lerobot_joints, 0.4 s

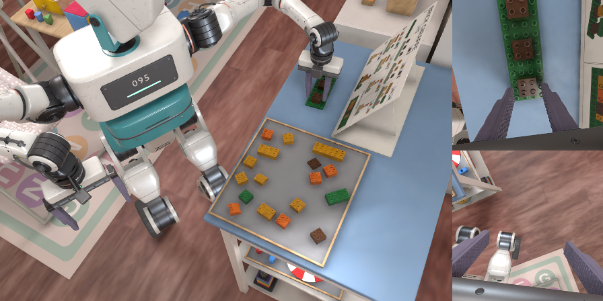R joints -25 135 41 116 129 -79 48, 369 -241 990, 0 0 -100, 0 -100 0, 128. L joints 115 115 -113 119 -99 95 -50, 249 522 801, 0 0 -100, 82 57 0, 46. Torso joints 269. Camera 932 -99 1829, -53 20 -82, 50 86 -11
{"right_j1.pos": -24.8, "right_j2.pos": 134.9, "right_j3.pos": 41.0, "right_j4.pos": 116.5, "right_j5.pos": 129.2, "right_j6.pos": -78.9, "right_j7.pos": 48.2, "right_grip.pos": 100, "left_j1.pos": 115.0, "left_j2.pos": 115.1, "left_j3.pos": -113.1, "left_j4.pos": 118.7, "left_j5.pos": -99.2, "left_j6.pos": 94.8, "left_j7.pos": -49.9, "left_grip.pos": 36, "t1.pos": 268.9}

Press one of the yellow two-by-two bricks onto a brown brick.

{"right_j1.pos": -24.9, "right_j2.pos": 134.9, "right_j3.pos": 40.9, "right_j4.pos": 116.6, "right_j5.pos": 129.0, "right_j6.pos": -78.8, "right_j7.pos": 48.2, "right_grip.pos": 100, "left_j1.pos": 117.8, "left_j2.pos": 102.7, "left_j3.pos": -118.8, "left_j4.pos": 126.6, "left_j5.pos": -95.7, "left_j6.pos": 92.1, "left_j7.pos": -14.8, "left_grip.pos": 36, "t1.pos": 269.7}
